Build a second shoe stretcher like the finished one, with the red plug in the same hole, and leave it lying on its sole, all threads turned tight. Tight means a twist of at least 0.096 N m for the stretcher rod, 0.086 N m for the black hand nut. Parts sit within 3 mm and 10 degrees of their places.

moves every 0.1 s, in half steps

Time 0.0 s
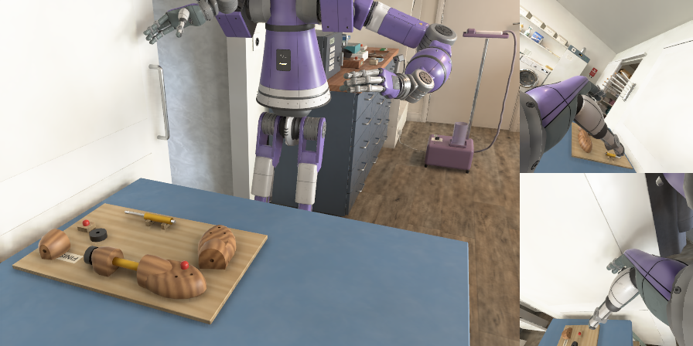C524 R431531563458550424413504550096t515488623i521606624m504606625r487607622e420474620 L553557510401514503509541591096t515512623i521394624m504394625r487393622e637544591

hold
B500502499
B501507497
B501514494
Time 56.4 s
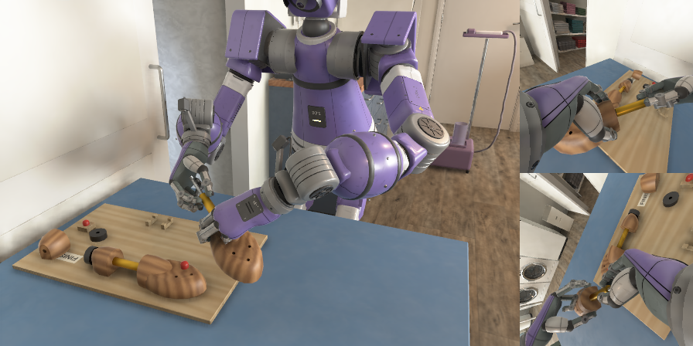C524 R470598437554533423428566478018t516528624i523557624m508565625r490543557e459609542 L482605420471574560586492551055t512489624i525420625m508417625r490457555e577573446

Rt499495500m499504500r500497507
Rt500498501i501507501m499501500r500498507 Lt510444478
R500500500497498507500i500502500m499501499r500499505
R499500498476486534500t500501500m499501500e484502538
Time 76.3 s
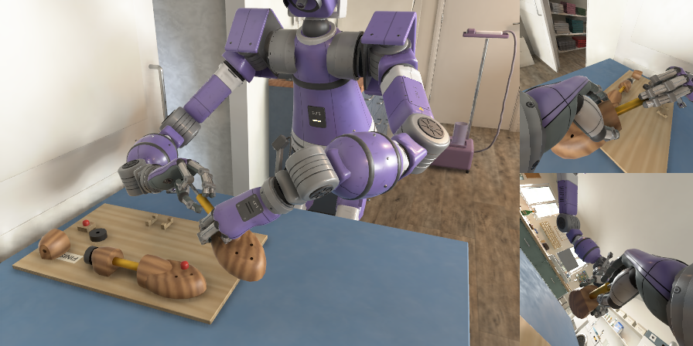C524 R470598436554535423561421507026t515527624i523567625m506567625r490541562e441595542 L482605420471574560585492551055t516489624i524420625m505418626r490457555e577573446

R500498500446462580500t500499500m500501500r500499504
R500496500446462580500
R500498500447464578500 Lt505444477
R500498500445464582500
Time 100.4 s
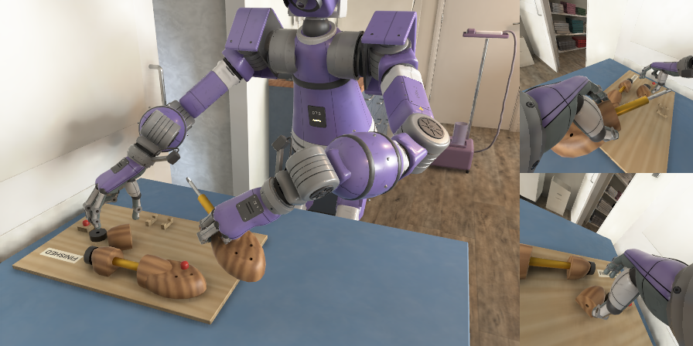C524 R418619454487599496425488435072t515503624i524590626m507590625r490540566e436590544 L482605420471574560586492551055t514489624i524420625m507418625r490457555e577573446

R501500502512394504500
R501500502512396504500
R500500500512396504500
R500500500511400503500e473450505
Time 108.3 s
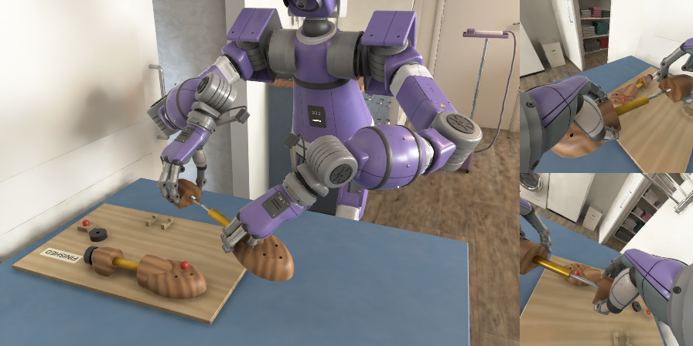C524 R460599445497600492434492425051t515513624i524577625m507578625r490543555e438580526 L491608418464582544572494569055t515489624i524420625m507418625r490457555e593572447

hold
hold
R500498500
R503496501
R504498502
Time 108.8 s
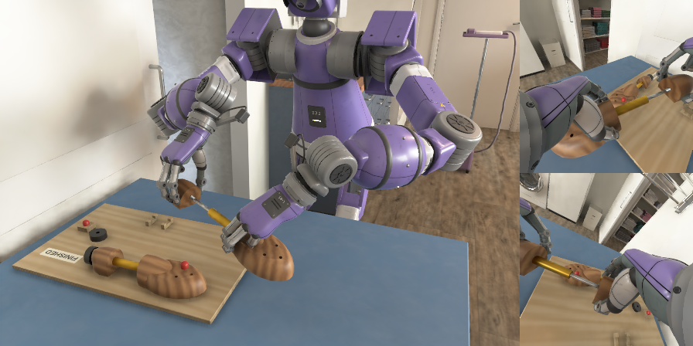C524 R460599445497600492434492425051t515513624i524577625m507578625r490543555e438580526 L491608418464582544572494569055t515489624i524420625m507418625r490457555e593572447

hold
R501502502
R501502502
R500504500
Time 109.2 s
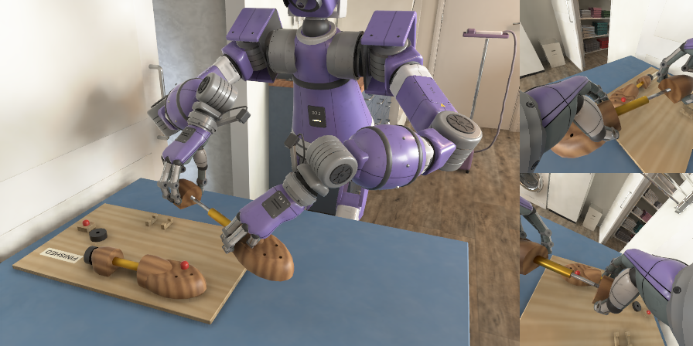C524 R461599445497600492434492425051t515513624i524577625m507578625r490543555e438580526 L491608418464582544572494569055t515489624i524420625m507418625r490457555e593572447

hold
R497500499
R497498499 Lt505444478m499528492
R499498498
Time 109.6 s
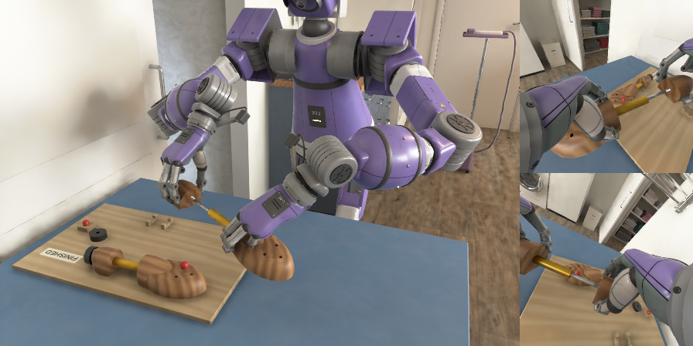C524 R460600445497600492434492425051t515512624i524577625m507578625r490543555e438580526 L491608418464582544572494569055t515489624i524420625m506418625r490457555e593572447

R502498499
R504498500
hold
hold
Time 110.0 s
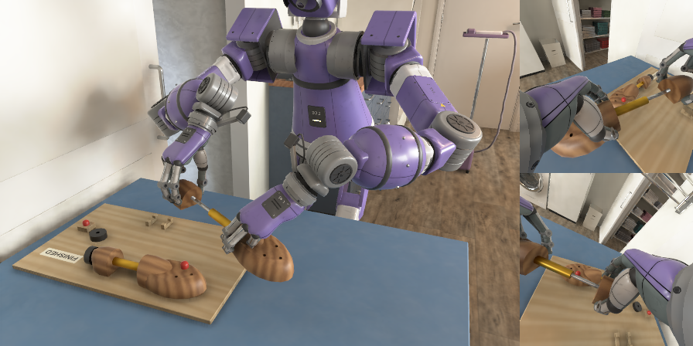C524 R461599445497600492434492425051t515512624i524577625m507578625r490543555e438580526 L491608418464582544572494569055t514489624i524420625m506418626r490457555e593572447

R500500500
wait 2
R503500498e498494497
R507500493
R513502487499500498500
R520504483
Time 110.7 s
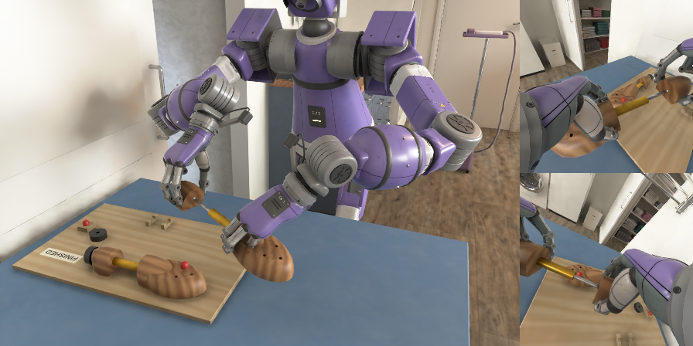C524 R462600444497600492434492425051t515512624i524577625m507578625r490543555e439580524 L491608418464582544572494569055t514489624i524420625m506418626r490457555e593572447

R524506478
R526506477
R527506476498498501500
R526506477
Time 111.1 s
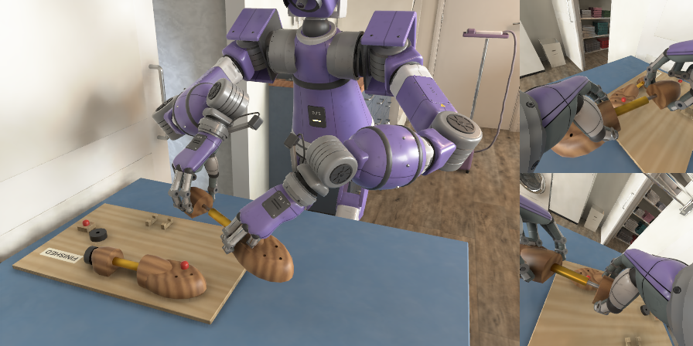C524 R467601439498600492434492425051t515512624i524577625m507578625r490543555e443581519 L491608418464582544572494569055t514489624i524420625m506418626r490457555e593572447

R520506483
R516504488
R511502491t500525495
R506502494
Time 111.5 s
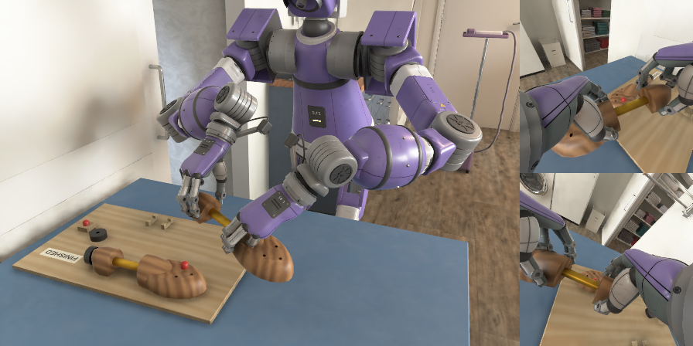C524 R472602435498600491435492425051t515512624i524577625m507578625r490543555e446581516 L491608418464582544572494569055t514489624i524420625m506418626r490457555e593572447

hold
R502500499
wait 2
Rt501519498i500491499m500491498
Rt500506500i500497500m500497500
Rt500499500i500501500m500501500
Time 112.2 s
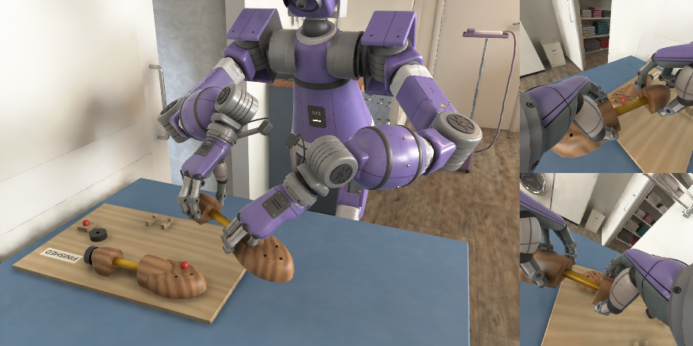C524 R472603435498600491435492425052t514511624i524577626m507579626r490543555e446581516 L491608418464582544572494569055t514489624i523420625m506418626r490457555e593572447

Rt500499500i500502500
Rt500499500i500502500m500502500
Rt500499500i500502500m500503500
Rt501496500i500507500m500506500r500499502
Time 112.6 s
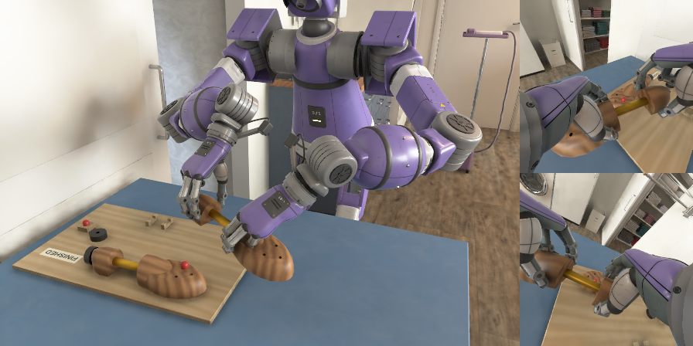C524 R472603435498600491435492425056t514509624i524579625m507581625r490543555e446581516 L491608418464582544572494569055t513489624i524420625m506417626r490457555e593572447

Rt501494500i500508500m500507500r500499505 Lt508444478m500528491
Rt501496500r500497506
Rt501500500r500498506
R500498500t500501500i500502500m500502500r500499505
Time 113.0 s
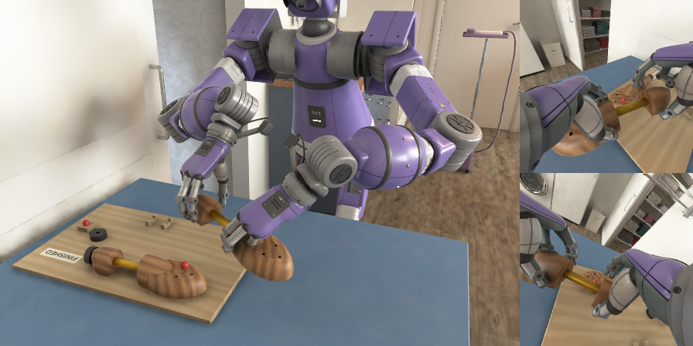C524 R472603435498600491435492425068t515505624i524587626m507587625r490540563e446581516 L491608418464582544572494569055t513489624i524420625m507417626r490457555e593572447

R501486502r500500504
R500472504
R494462506
R485462510502500499500t500503500i500498500m500497500r500500501e486476500
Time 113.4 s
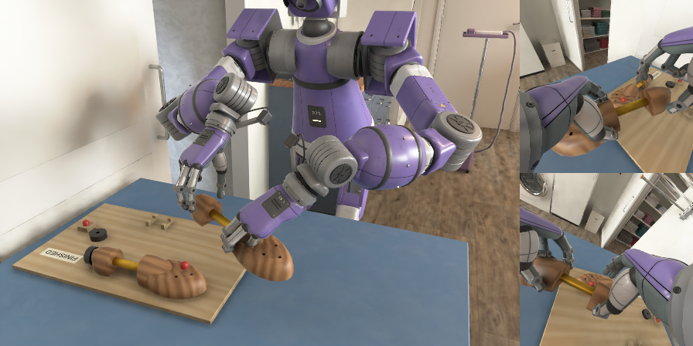C524 R471596436498600491435492425068t515505624i524588626m507588625r490540566e446579515 L491608418464582544572494569055t513489624i524420625m507417626r490457555e593572447

R462480519502498499500t500505500i500496500m500495500
R436502526503496501500t500505500i500496500m500495500
R417522533504496500500t500504500i500495500m500495500
R409530535503496498500t500502500i500499500m500499500
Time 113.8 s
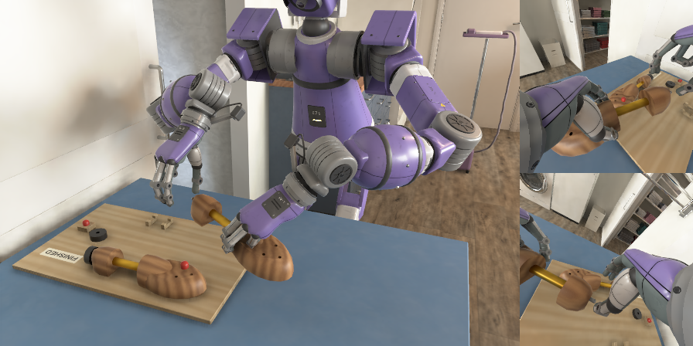C524 R456598441498600493437494423057t515511624i524583626m507582625r490540566e438578523 L491608418464582544572494569055t513489624i524420625m507417626r490457555e593572447

R406534535503494498500t500510499i499495499m500495499r500500498
R405534536504494500500t500502500i500499500m500498500r500500499e458494576
R403534537503494501500t500510499i500494500m500494499r500500498e463488573 Lt509444478
R403534537503494501500t500496500i500501500m500502500r500500501
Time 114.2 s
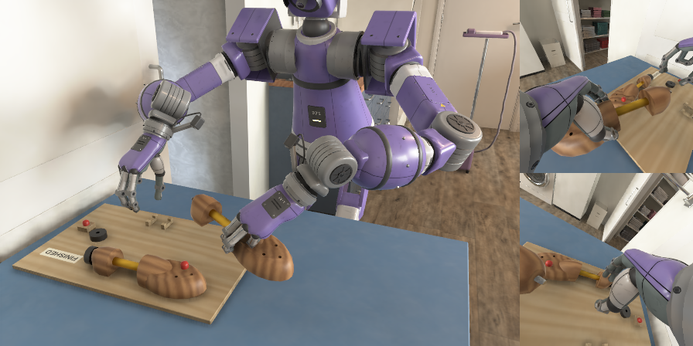C524 R435605449499600496441496420046t515518624i524579625m507578625r490540565e429577540 L491608418464582544572494569055t514489624i524420625m507418626r490457555e593572447

R405532536503494498500i500501500m500502500
R405534536503496498500
R405534536503496501500
R405536536503494501500
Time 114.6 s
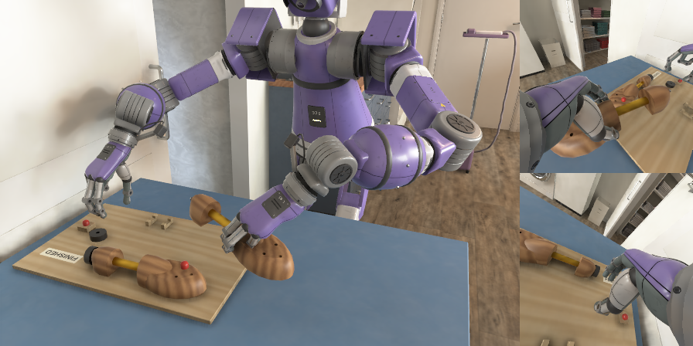C524 R417612456500600498443499418054t515512624i524581625m507581625r490540566e425575552 L491608418464582544572494569055t515489624i524420625m507418626r490457555e593572447

R420538531503496501500
R436542526503498501500
R462540514
R483534506500498500500
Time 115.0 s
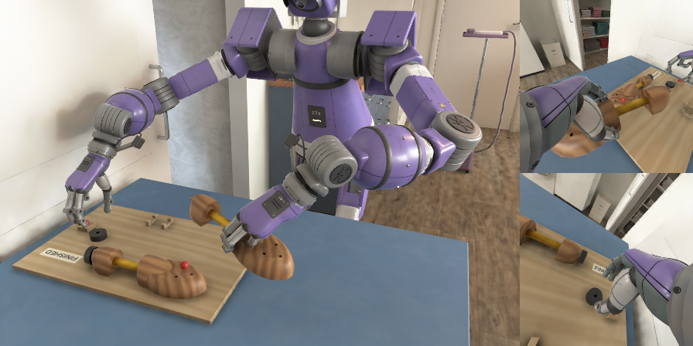C524 R402621461500600500445500416054t515512624i524581625m507581625r490540566e424575557 L491608418464582544572494569055t515489624i524420625m507418626r490457555e593572447

R497520502
hold
hold
hold
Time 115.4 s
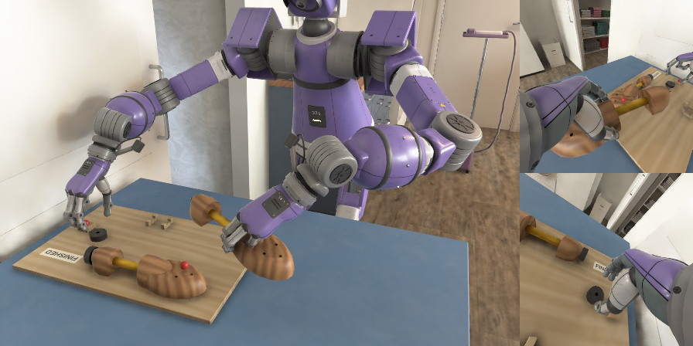C524 R402623461500600500446500416054t515512624i524581625m507581625r490540566e425576557 L491608418464582544572494569055t515489624i524420625m507418626r490457555e593572447

R500512500t500503500i500499500m500499500e499498498
R500524500t500510500i500496500m500496500r500500499
R500532500t500504500i500498500m500499500r500501500
R502536499t500499500r500500501
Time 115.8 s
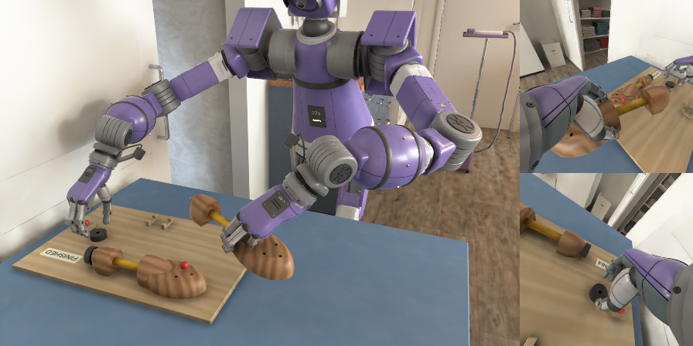C524 R402629461500600500446500416046t515518624i524579625m507579625r490540566e425577557 L491608418464582544572494569055t515489624i524420625m507418626r490457555e593572447

R501530502m500501500r500500501
R500520500
R500512500
R500508500
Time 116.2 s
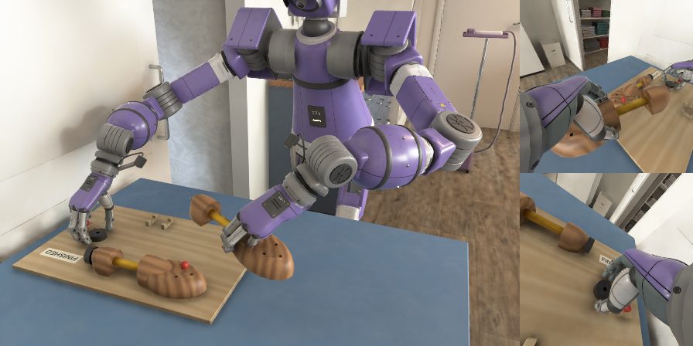C524 R402633461500600500446500416050t515515624i524579625m507579625r490540566e426579556 L491608418464582544572494569055t515489624i524420625m507418626r490457555e593572447

hold
hold
Rt500503500i500497500m500498500
Rt500505500i500495500m500495500
Rt500505500
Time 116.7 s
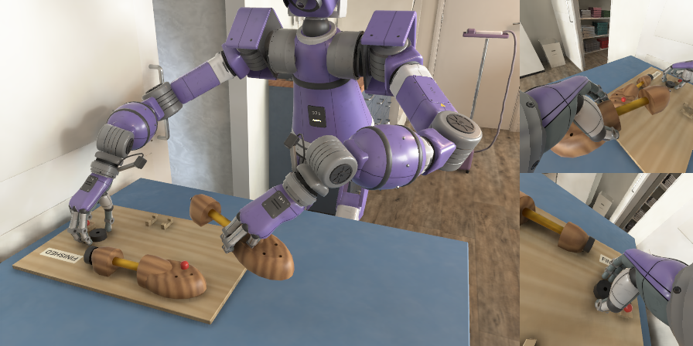C524 R402633461500600500446500416044t515518624i524576625m507576625r490540566e426579556 L491608418464582544572494569055t515489624i524420625m507418626r490457555e593572447

Rt500504500i500495500m500495500
Rt500504500i500495500m500496500
Ri500495500m500496500
Rt500503500i500495500m500496500
Rt500499500i500499500m499500500
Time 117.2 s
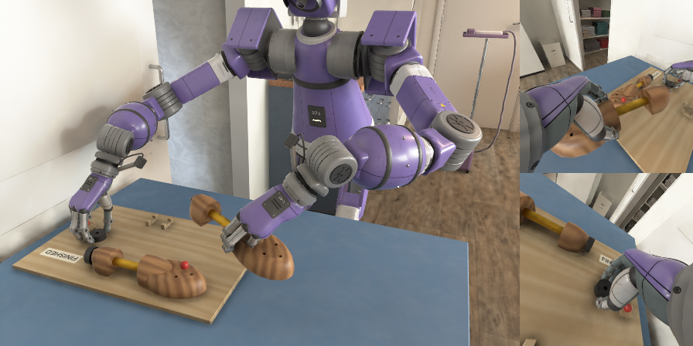C524 R402633461500600500446500416036t515520624i524571626m506571625r490540566e426579556 L491608418464582544572494569055t515489624i524420625m507418626r490457555e593572447

Rt500507499i500497499m500498499r500500499
Rt501516497i499494498m500494498r500500497
Rt502521495i499491498m500491497
Rr500500497
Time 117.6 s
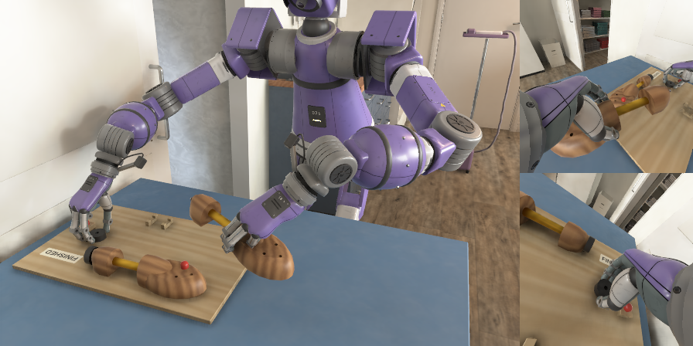C524 R402633461500600500446500416033t515523624i524570625m506571625r490540564e426579556 L491608418464582544572494569055t515489624i524420625m507418626r490457555e593572447

Rt501513497i499493499m500493498r500500497
Rr500500497
Rr500500497
Rr500500497 L502498499
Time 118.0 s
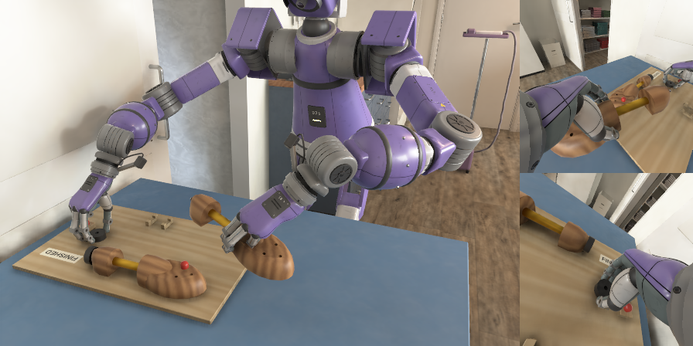C524 R402633461500600500446500416033t515522624i524570625m507571625r490540560e426579556 L491608418464582544572494569055t515489624i524420625m507418626r490457555e593572447

R500492500 L507496493502502503500
R503484501r500501497 L515494483504502507500
R511472498498502497500 L524492474507504507500
R520466495493504493500 L529490468508508509500
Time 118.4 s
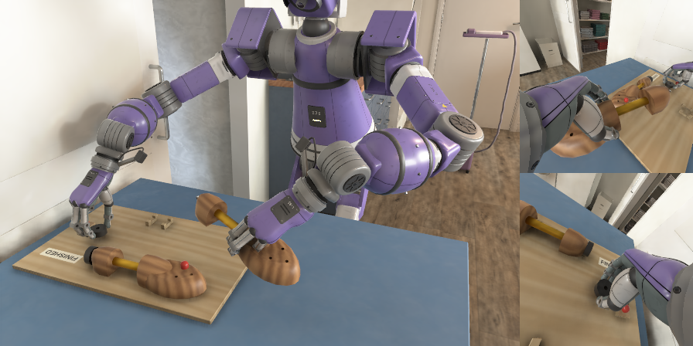C524 R403629461502600499445500416033t515522624i524570625m507571625r490541557e426578557 L495607414462579548574495567055t515489624i524420625m507418625r490457555e594573447

R536460489488506484500t502513497r500501499 L531488467509508511500
R553458486483508477500 L531490467509508511500
R561458485481508477500 L531492467508508509500
R565458483480508475500 L529492468508506509500
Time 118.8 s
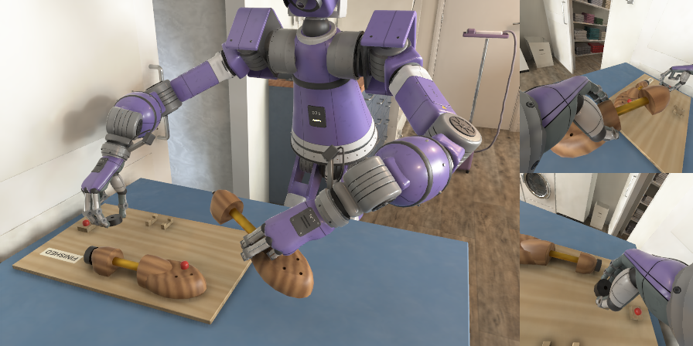C524 R416620457517597485440498420033t516522624i524570625m507571625r490542556e426578559 L501605407459573555579497562055t515489624i524420625m507418625r490457555e593574447

R567458482479510473500e500502512 L525492472507504507500
R567458482478510472500 L519492481506504506500
R567460482480508472500 L511494491
R567460482480508472500
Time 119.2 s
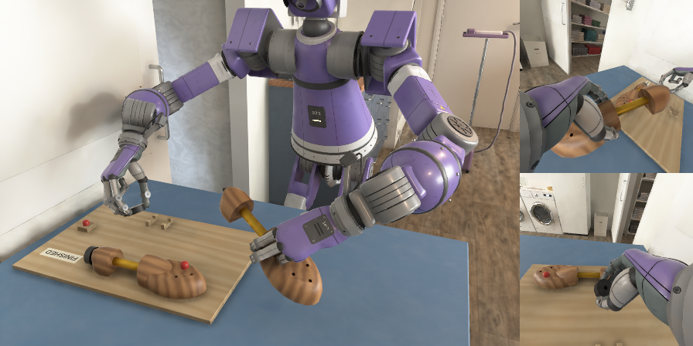C524 R431610453535588469434499424033t516522624i524570625m507571625r490542556e426579561 L505604404458569559580498560055t515489624i524420625m507418625r490457555e591573447

R567458482479510473500
R569458483478510472500
R569460483479510473500 L500498500
R568460481479510473500
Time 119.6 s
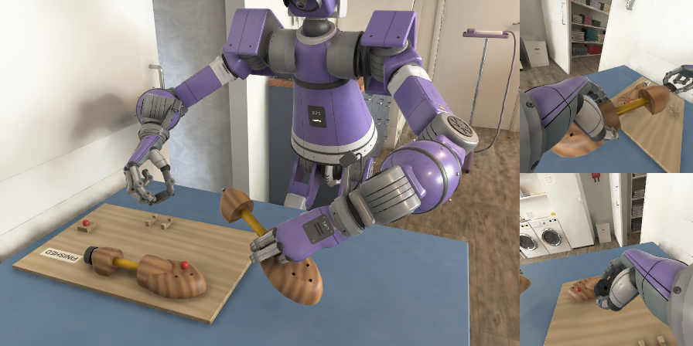C524 R447600448549573452429502430033t516522624i524570625m507571625r490542556e429585561 L505604404458569559580497560055t515489624i524420625m507418625r490457555e591573447

R568460481479510473500
R569462483479508473500
R569460483478508472500e531538485
R568460481479510473500
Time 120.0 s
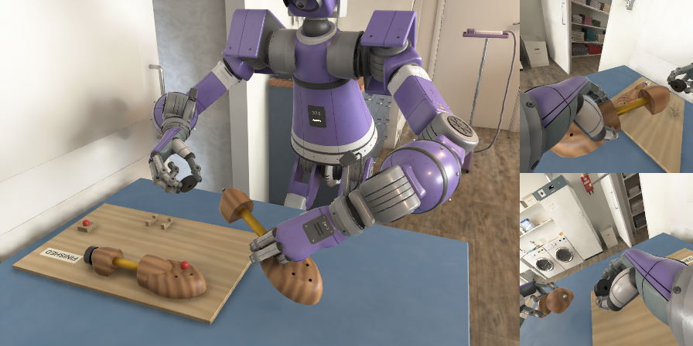C524 R463591444558553438425506434033t516522624i524570625m507571625r490542556e435593558 L505604404458570559580497560055t515489624i524420625m507418625r490457555e591573447

R564468481481510477500
R558474480483508480500
R543486482489504486500 Lt506444478
R528496485489498497500
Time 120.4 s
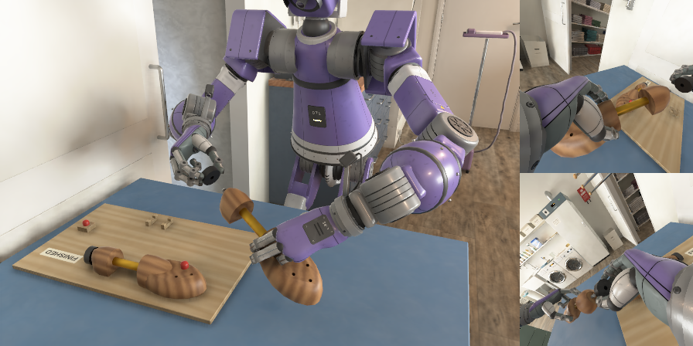C524 R474586439561538430423509437033t516522624i524570625m507571625r490542556e445602553 L505604404458569559580497560055t515489624i524420625m507418625r490457555e591573447

R514502489472484527500
R504502495451470557500e473484540
R500502500440464570500t500514497i499492498m499493498r500501500
R500502500437462572500t500516496i499491498m499492498
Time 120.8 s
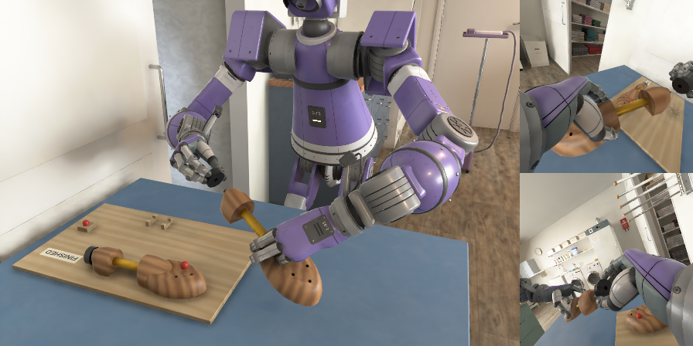C524 R475586438561537430440464428033t516522624i524570625m506571625r490542556e441599558 L505604404458570559580497560055t514489624i524420625m507418625r490457555e591573447

R502500499438462571500t501518496i499490498m499491498
R502500499438462571500t502519496
R500500500437460572500m500491497
R500502500438462571500t502519495e482464452
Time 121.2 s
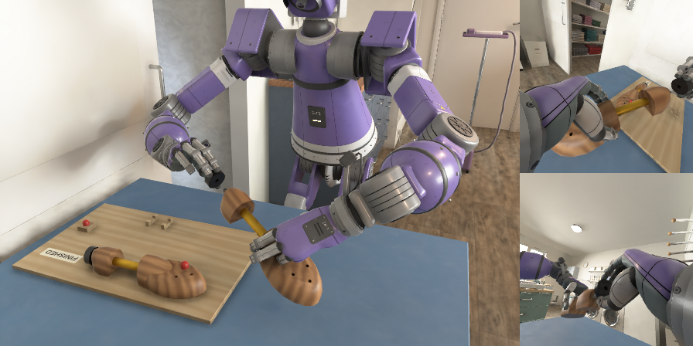C524 R475586438561537430501411454033t515523624i524570625m506570625r490543556e432588554 L505604404458570558580497560055t514489624i524420625m507418625r490457555e591573447

R502502499438462571500
R503502498440460570500
R502498496440460570500
R503498498440462570500
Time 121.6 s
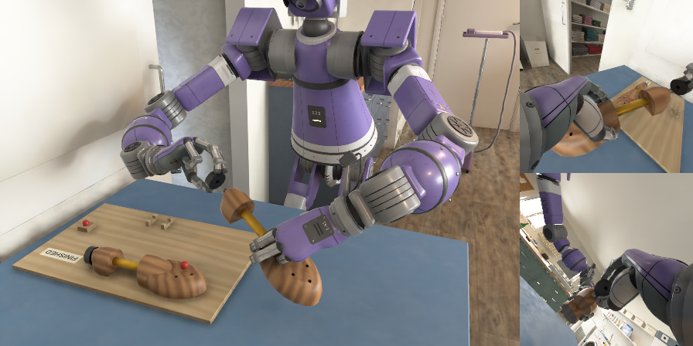C524 R476587437561537430556417505032t515523624i524570625m506570625r490543556e431582541 L505604404458570559580497560055t514489624i524420625m507418625r490457555e591573447

R503500498439462573500
R503500498439462573500 Lt508444478
R503500498440462570500
R502498499440462570500
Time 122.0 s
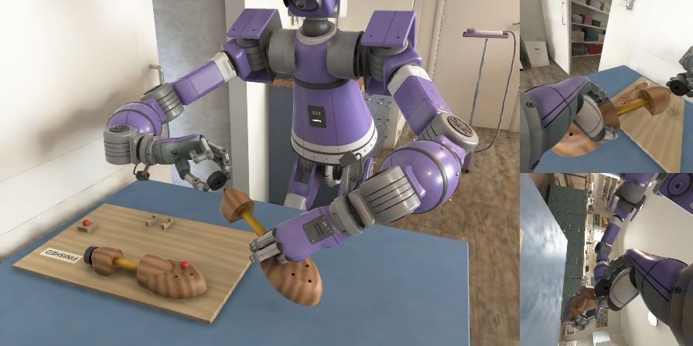C524 R476587437561536430579470553032t515523624i524570625m506570625r490543556e432574528 L505604404458570559580497560055t514489624i524420625m507418625r490457555e591573447

R502498499439462573500
R503500498439462573500
R503500498438462571500
R502500499442464569500
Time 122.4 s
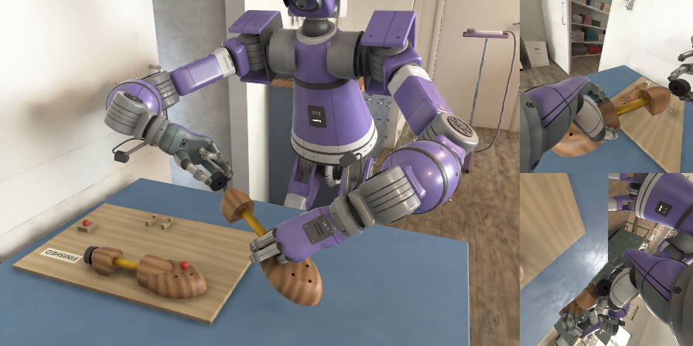C524 R477587436561537430558540571032t515523624i524570625m506570625r490543556e431564524 L505604404458569559580497560055t514489624i524420625m507418625r490457555e591573447

R502500499441464572500
R502500499438462571500
R501502497438462571500e483468518 Lt509443478
R501500497444466565500
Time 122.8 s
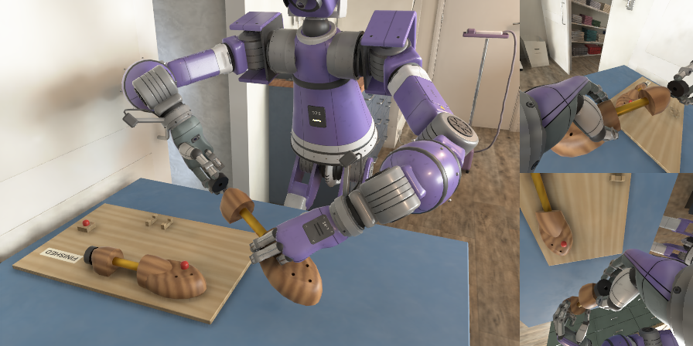C524 R477588436562537430511583554032t515523624i524570625m506570625r490543556e428557526 L505604404458569559580497560055t514489624i524420625m507418625r490457555e591573447

R502498499464478541500
R501500502490494514500
Rt502516497i499492498m500492498
Rt501513497i499493498m500494498
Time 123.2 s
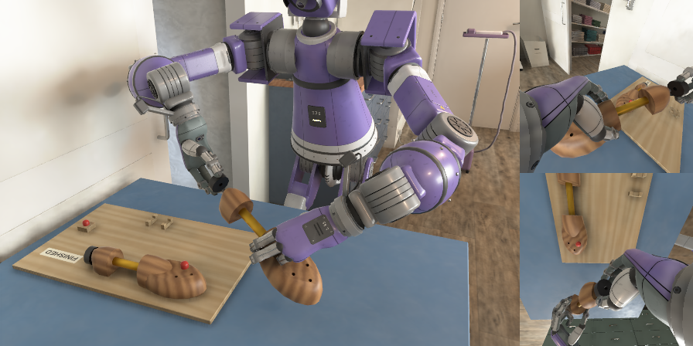C524 R477587436561537430490591540033t515522624i524570625m506570625r490543556e427556528 L505604404458569559580497560055t515489624i524420625m507418625r490457555e591573447

hold
R502502496
R503504493501500502500
R504506491
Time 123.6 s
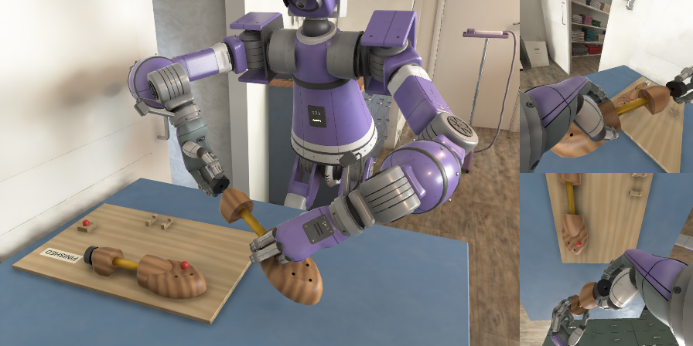C524 R478588435561538431490591540033t515522624i524570625m506570625r490543556e427556527 L505604404458570559580497560055t515489624i524420625m507418625r490457555e591573447

R504504491
R504504495
R502502496
R502502496
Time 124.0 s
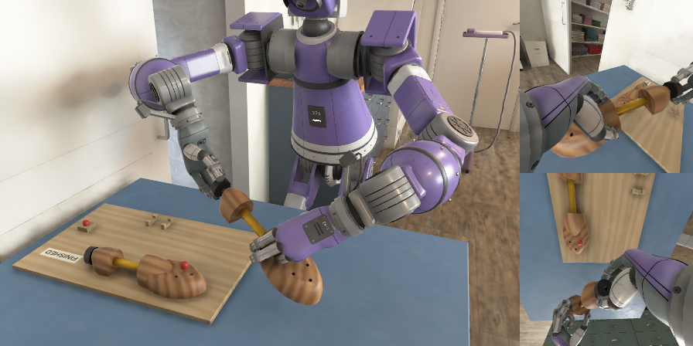C524 R479589433561538431490591541033t515522624i524570625m506570625r490543556e428556525 L505604404458570559580497560055t515489624i524420625m507418625r490457555e591573447

hold
hold
R497500499
R499498498
hold
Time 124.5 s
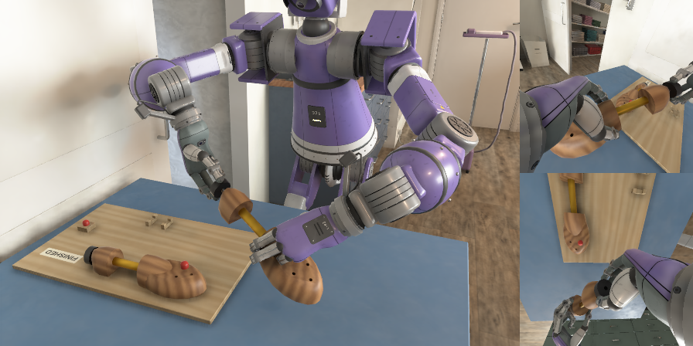C524 R479589433561538431490591541033t515522624i524570625m506570625r490543556e429556525 L505604404458570559580497560055t516489624i524420625m507418625r490457555e591573447

R503498501
R502498503
R502500503
Lt506443478i497532491m498528492
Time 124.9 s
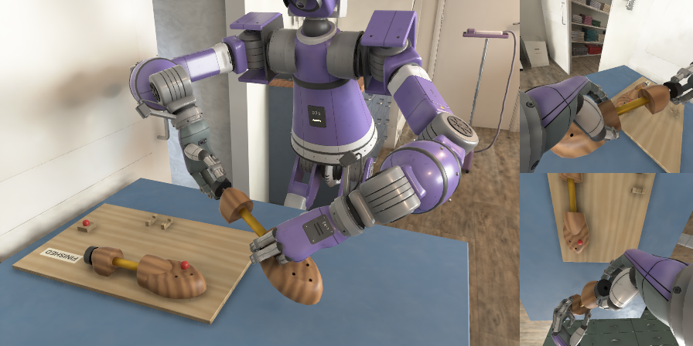C524 R479589433561538430489591540033t515522624i524570625m506570625r490543556e428556525 L505604404458569559580497560055t516489624i524420625m507418625r490457555e591573447

R501502502
R500504500
hold
R497500499
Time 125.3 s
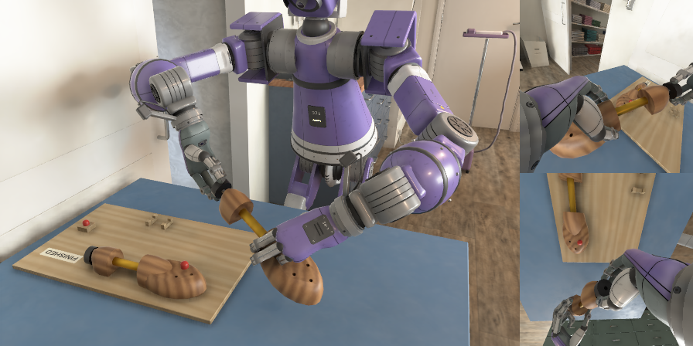C524 R479589433561538430490591541033t515522624i524570625m506570625r490543556e428556525 L505604404458569559580497560055t515489624i524420625m505418626r490457555e591573447

R497498499
R499498498
R503498498
R504500500
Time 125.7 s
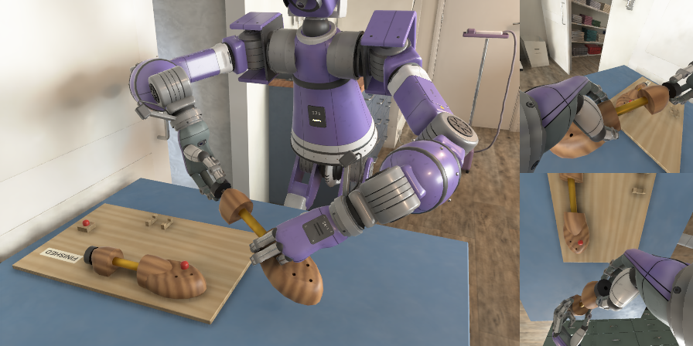C524 R479589433561538430490591541033t515522624i524570625m506570625r490543556e429556525 L505604404458569559580497560055t515489624i523420625m505418626r490457555e591573447

hold
hold
hold
R502500499503500501500
R502500496
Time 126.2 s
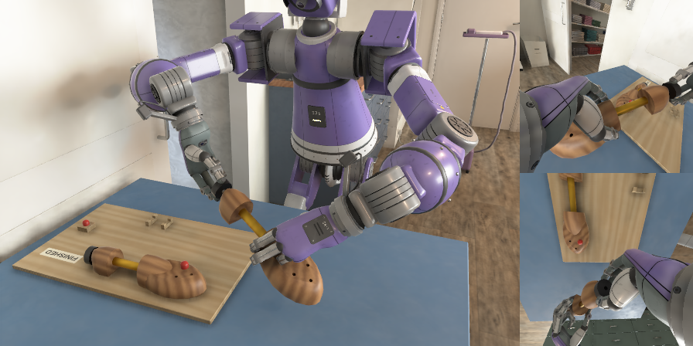C524 R479589433561539431489590541033t515522624i524570625m506570625r490543556e429556524 L505604404458569559580497560055t515489624i523420625m505418626r490457555e591573447

R502500496503498501500
R502502496
R502502496501498502500 Lt506444478
R502502496505500497500
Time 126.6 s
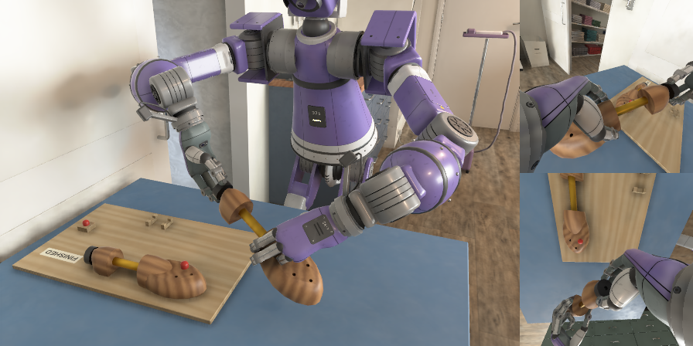C524 R480590432562540432488590542033t515522624i524570625m506570625r490543556e430556523 L505604404458569559580497560055t515489624i523420625m505418626r490457555e591573447

R502502499527516471500
R500502500551532445500
R500500500560540434500t502514497m500493498
R500502500561540431500t503516496i499492498m500492497
